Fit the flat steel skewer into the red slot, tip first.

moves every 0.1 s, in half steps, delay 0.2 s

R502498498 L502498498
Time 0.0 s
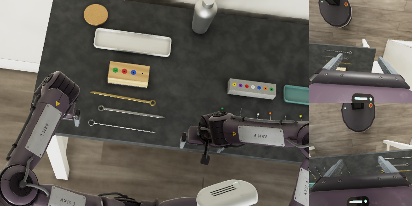C567 R572885371500600500401500511110e621763339 L459864384500600500401500511110e446777312

hold
L499502496502500498500
L495506497503502493500
L492512500504502489500
L488520501507504484500e478538490
R502500498 L490530502508508480500e471552488
L493540504510510478500e469560490
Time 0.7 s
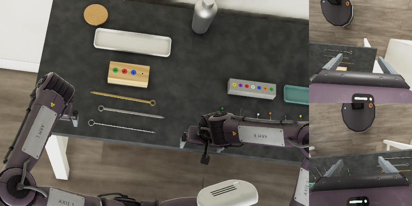C567 R572885371500600500401500511110e621763339 L457867384506600502401506512110e443782309

L500550508511512475500e470568492
L513558512513516473500e471580498
L526566517514520470500e475588507
L541574522516526470500e482594520
L559578528518530472500e488598529
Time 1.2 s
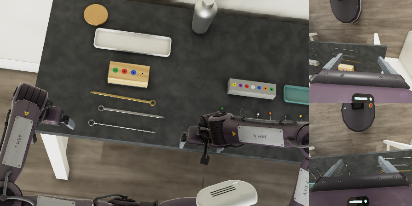C567 R572885371500600500401500511110e621763339 L457880387531595509408528526110e435802307

L577576535519534475500
L594572539522540477500e506592556
L609568540523544481500e517584570
L618556544525548484500e529572578
L619546542526548488500e536556582
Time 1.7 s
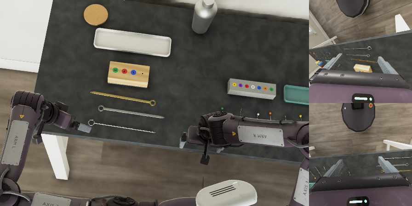C567 R572885371500600500401500511110e621763339 L477902397557581509431542560110e435826319

L619536540527548492500e543540585
L612528537528550496500e549526586
L601520534529548500500e550516581
L590512530527546502500e553506575
L575506527526542505500e551494567
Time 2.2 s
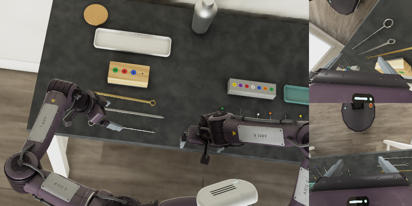C567 R572885371500600500401500511110e621763339 L508914409566575498472527592110e447836342

L563502526524536507500e547488557
L549500520522530508500e539484549
L536498515518526506500
L525498513513518505500
L516498507507512505500
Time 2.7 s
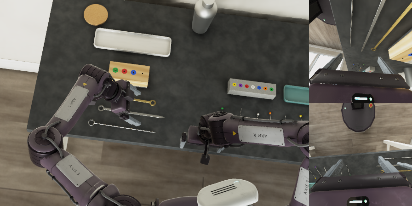C567 R572885371500600500401500511110e621763339 L526915416561579492506505600110e458833355

L509498502504506501500
hold
hold
hold
hold
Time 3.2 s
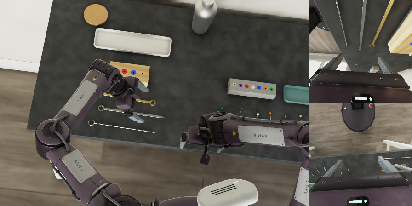C567 R572885371500600500401500511110e621763339 L529915418559581492514500599110e460833357

hold
L503496495
hold
L503496495
hold
L502498498
L502502498500500502460
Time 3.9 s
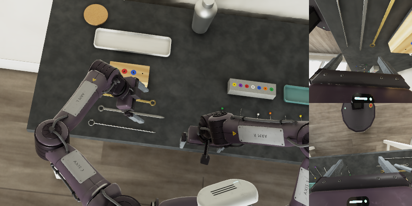C567 R572885371500600500401500511110e621763339 L529915418559581492514500599110e460833357

L507514496500500500460
L515528495500500500460
L517540494
L517544494500500500460
L515544495500500500460
L515542495500500502460
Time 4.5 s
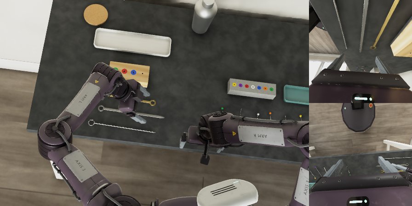C567 R572885371500600500401500511110e621763339 L532922417558581492514500599081e463837359

L509536496500500502465
L503528497
L502520498
L502512498
L502506498
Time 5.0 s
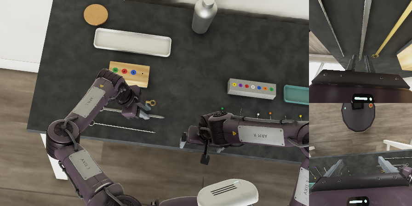C567 R572885371500600500401500511110e621763339 L534933417558581491514501599024e467841360

L502504498
L502502498
hold
L502502498500498500476
hold
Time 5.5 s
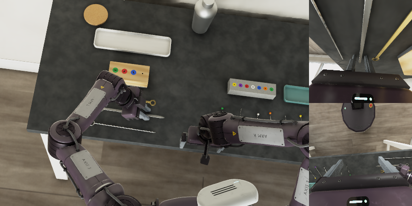C567 R572885371500600500401500511110e621763339 L534934417558581492514500599024e468842360

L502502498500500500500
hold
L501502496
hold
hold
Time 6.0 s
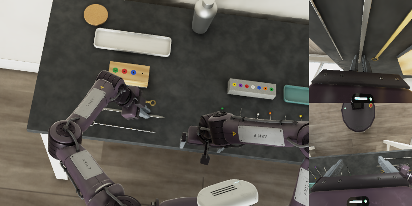C567 R572885371500600500401500511110e621763339 L534934417559581492514500599007e467842360

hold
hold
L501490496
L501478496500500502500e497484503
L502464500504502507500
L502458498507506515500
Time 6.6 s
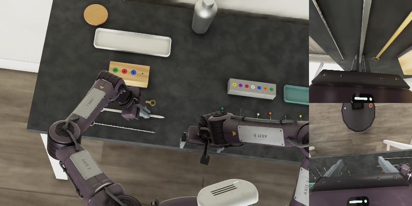C567 R572885371500600500401500511110e621763339 L534931417557582492514500599007e466840360

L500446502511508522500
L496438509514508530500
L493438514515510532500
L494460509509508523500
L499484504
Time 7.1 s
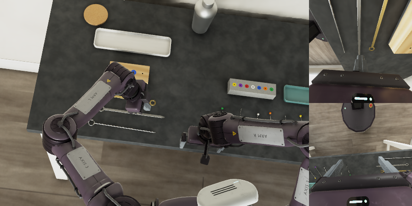C567 R572885371500600500401500511110e621763339 L533918419539592498521493597000e465830362

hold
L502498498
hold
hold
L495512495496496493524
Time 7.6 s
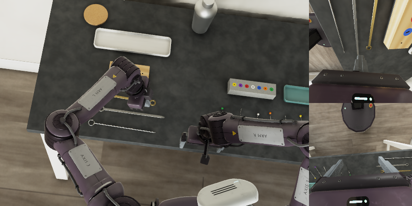C567 R572885371500600500401500511110e620763339 L532916420535594499523493597000e466829363

L486528493493494485500
L480538492490492482500
L482540492490492482500
L483542489492492481500
L486540491492492483500
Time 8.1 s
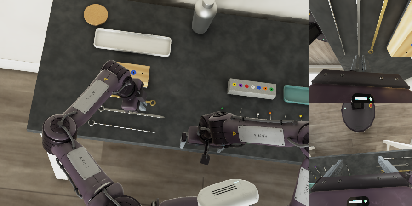C567 R572885371500600500401500511110e621763339 L528924419546588494517497599023e464834360

L491534494496494489500
L499526496499498496500
L502520498
L502514498
L502508498
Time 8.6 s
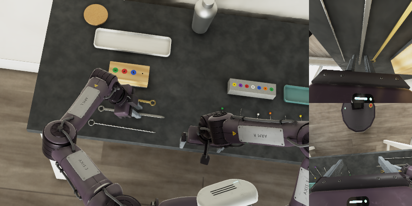C567 R572885371500600500401500511110e621763339 L526933418554584493513500599024e465839359

L502504498
hold
hold
L502502498500500500476
hold
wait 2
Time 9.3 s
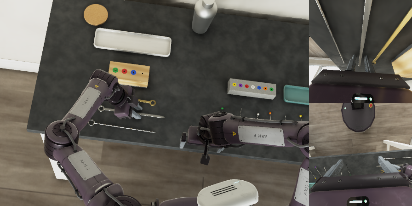C567 R572885371500600500401500511110e621763339 L526934418554584493513500599024e465840359

hold
hold
hold
hold
hold
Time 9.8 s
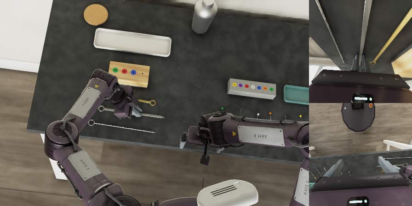C567 R572885371500600500401500511110e621763339 L526934418554584493513500599007e465840359

L501490496
L501478496500500502500
L502464500504502507500
L502458500507506515500
L500446502511508524500
L499436506513508530500
L497432513513510532500
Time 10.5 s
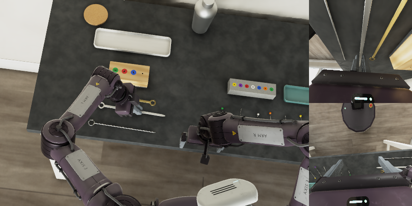C567 R572885371500600500401500511110e621763339 L526927418547588495516497599007e463834359

L496436517513512532500e523452524
L492438522513510532500
L491440526515510532500
L490444529515510532500
L490448531513510532500e547444527
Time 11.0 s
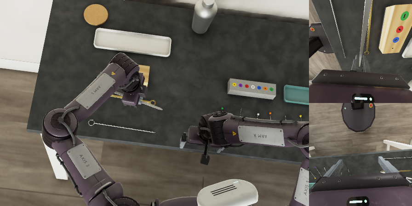C567 R572885371500600500401500511110e621763339 L524909424519598504526491596007e467822364

L489452533513510532500e555438527
L488452537515510534500e556446523
L486458538515510534500e559452520
L484462538515510532500e561458518
L485466536515510532500e558468514
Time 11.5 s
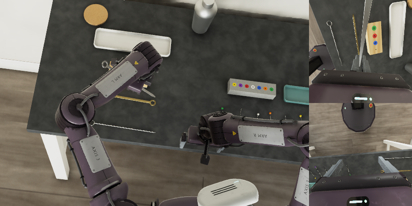C567 R572885371500600500401500511110e620763339 L520896434490598517539488591007e480807370

L485470536515510532500
L487474535515510532500
L487478534515510532500
L488484531515510532500
L487490527515510532500
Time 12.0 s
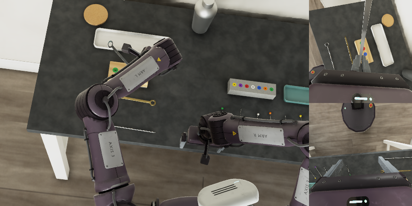C567 R572885371500600500401500511110e620763339 L516888444465588532551489585007e494802373

L489496523515510532500
L490500521515510532500
L493508516515510532500
L494512511515510532500
L497512505512508526500
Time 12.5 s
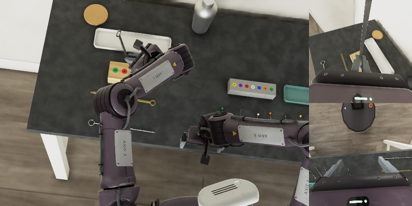C567 R572885371500600500401500511110e620763339 L513887452445569547561495579007e505805375

L498512500510506518500
L500506498506504509500
hold
hold
L499498496
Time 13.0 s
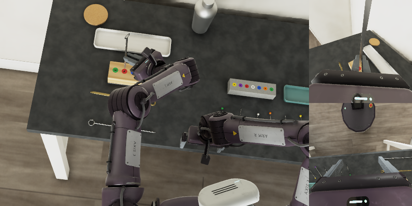C567 R572885371500600500401500511110e620763339 L512890454437554556567500575007e511809376

hold
hold
hold
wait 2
L502508498500498502500
L502520498
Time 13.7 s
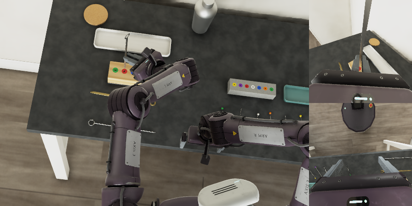C567 R572885371500600500401500511110e620763339 L512890454438554556567500575007e511809376

L502526500
L502522500500500500500
L502518498
L499512496
L499510496
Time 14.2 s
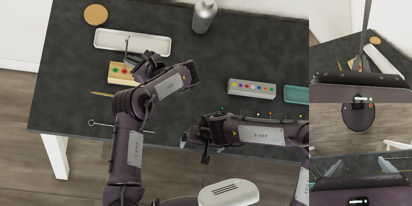C567 R572885371500600500401500511110e620763339 L512897454436554555566500575007e514814376

L501508496
L502508498
L500506498
hold
hold
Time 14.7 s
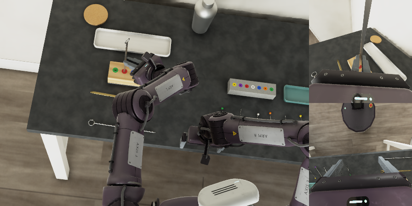C567 R572885371500600500401500511110e620763339 L512900454437554555566500575007e514816376

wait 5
L499506496
L499518496
Re501504504 L500524498e506532499
L502526498e502536500
L501524496e498538498
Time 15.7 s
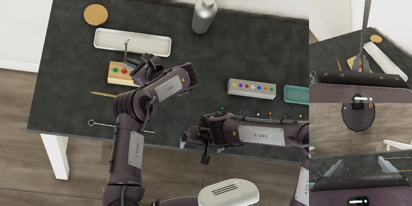C567 R572885371500600500401500511110e621763339 L512902454437554555566500575007e514819376

L499520496
L499514496
L499508496
L501504496
hold
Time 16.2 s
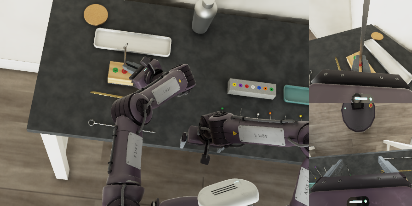C567 R572885371500600500401500511110e621763339 L512908454437554555566500575007e514825376

hold
hold
L500502498498500500511
hold
hold
L501502496500500498500
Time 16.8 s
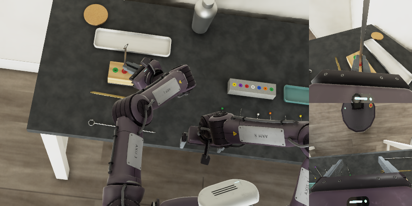C567 R572885371500600500401500511110e621763339 L512908455436553555566501575007e514825376

hold
hold
L503494495500500500522
L506490491
L513486485
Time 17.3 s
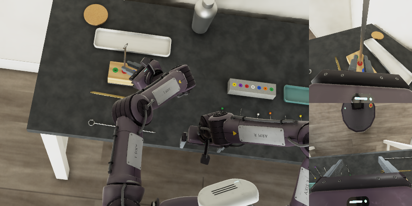C567 R572885371500600500401500511110e621763339 L512909454436554555566501575024e514825376

L520482479
L526478476
L524474477
L520474479
L515480483
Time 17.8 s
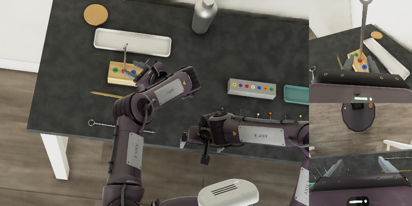C567 R572885371500600500401500511110e621763339 L517905450437554555566501575040e515822376

L508486488
hold
hold
hold
hold
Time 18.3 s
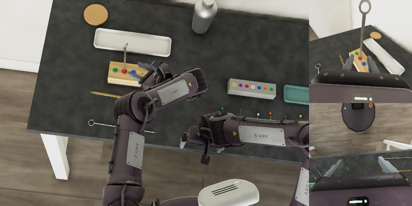C567 R572885371500600500401500511110e621763339 L519901448436554555566501575040e515820376

hold
hold
hold
hold
hold
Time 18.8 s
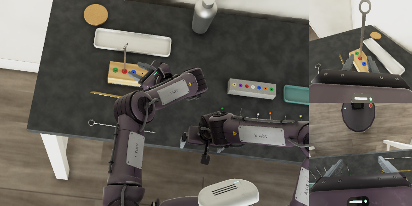C567 R572885371500600500401500511110e621763339 L519901448436554555566501575040e515820376

hold
hold
hold
hold
hold
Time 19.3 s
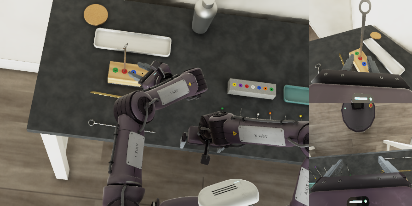C567 R572885371500600500401500511110e621763339 L519901448436554555566501575040e515820376

done
